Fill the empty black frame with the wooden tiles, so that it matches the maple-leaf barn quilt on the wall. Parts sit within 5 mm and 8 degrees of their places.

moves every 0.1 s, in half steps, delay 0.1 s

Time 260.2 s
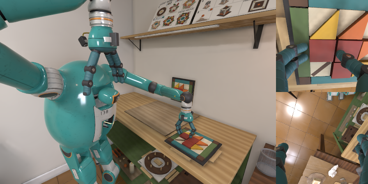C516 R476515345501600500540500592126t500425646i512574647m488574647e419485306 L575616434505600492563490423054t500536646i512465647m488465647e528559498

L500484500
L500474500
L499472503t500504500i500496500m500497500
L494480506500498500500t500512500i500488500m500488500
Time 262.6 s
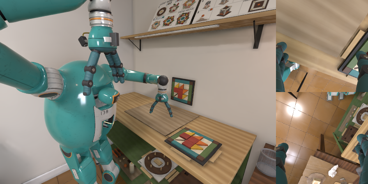C516 R476515345501600500540500592126t500425646i512574647m488574647e419485306 L540596468500600499589499455126t500576646i512426647m488426647e516547536

L466486533501488502500
L471488530500490500500
L476490524500492500500
L482494516501494502500
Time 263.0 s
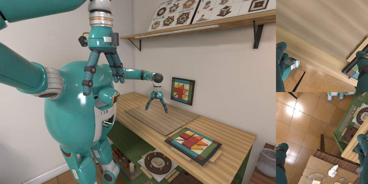C516 R476515345501600500540500592126t500425646i512574647m488574647e419485306 L533593475501600500592499462126t500576646i512426647m488426647e510542544

L490496509501496502500
L495498506
hold
hold
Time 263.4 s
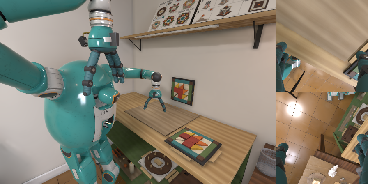C516 R476515345501600500540500592126t500425646i512574647m488574647e419485306 L531592477500600500593500464126t500576646i512426647m488426647e508539547

hold
hold
hold
hold
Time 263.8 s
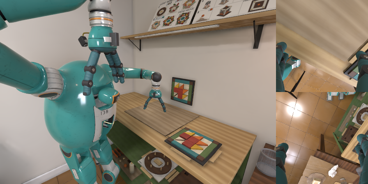C516 R476515345501600500540500592126t500425646i512574647m488574647e419485306 L531592477500600500593500464126t500576646i512426647m488426647e508539547

hold
hold
hold
hold
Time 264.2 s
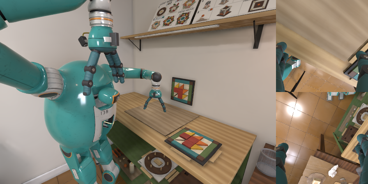C516 R476515345501600500540500592126t500425646i512574647m488574647e419485306 L531592477500600500593500464126t500576646i512426647m488426647e508539547

done
